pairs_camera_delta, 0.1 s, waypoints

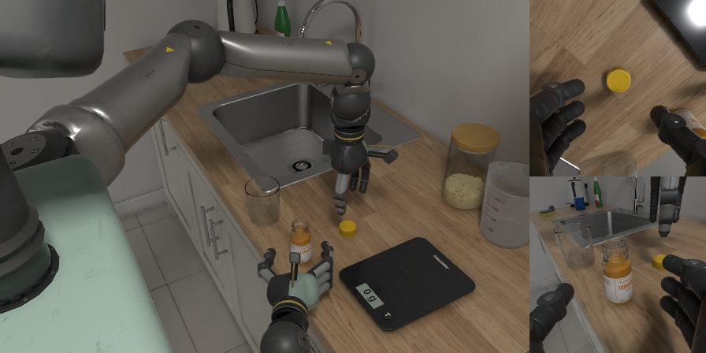R 65 155 987, 14 -47 87, 99 2 -15, 86, tips 0 -53 145, 23 51 147, 0 51 147, -23 51 147. L 178 41 1093, 7 80 59, -41 57 -71, 65, tips 0 42 145, 23 -40 147, 0 -41 147, -23 -40 147. Camera 790, -7 -81 -59

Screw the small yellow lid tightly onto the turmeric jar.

R: position x=+4 y=-2 z=+38 rotation rx=-0.3 ry=+0.3 rz=+0.2 grip=-26 thumb thumb_x=+0 thumb_y=+13 thumb_z=+0 index index_x=+0 index_y=-12 index_z=+0 middle middle_x=+0 middle_y=-12 middle_z=+0 ring ring_x=+0 ring_y=-12 ring_z=+0 | L: position x=+8 y=+44 z=+28 rotation rx=-0.2 ry=+0.0 rz=-0.4 grip=-13 thumb thumb_x=+0 thumb_y=-6 thumb_z=+0 index index_x=+0 index_y=+6 index_z=+0 middle middle_x=+0 middle_y=+6 middle_z=+0 ring ring_x=+0 ring_y=+6 ring_z=+0
